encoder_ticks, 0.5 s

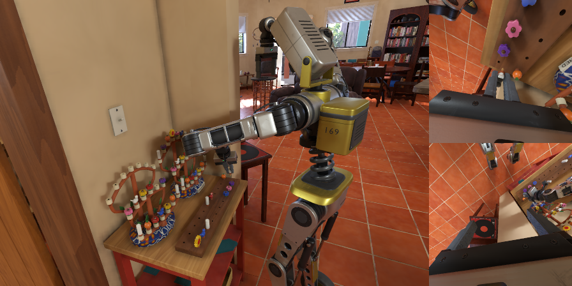R joints 151 27 -108 93 -36 101 -118, 327 -98 1329, 0 0 -100, 0 100 0, 110. L joints 70 42 -100 104 75 -50 8, 407 92 855, 7 -37 -93, 83 54 -15, 14. Torso joints 476. Base. Camera -334 864 1456, 68 -62 -38, -69 -72 -6
3771,2354,818,3106,1637,3194,709,110,2848,2531,905,3232,2906,1479,2136,14,476,0,0,2048

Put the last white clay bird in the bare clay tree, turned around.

3770,2355,817,3107,1637,3193,709,110,2891,2722,943,3364,2801,1429,2542,11,477,0,0,2048
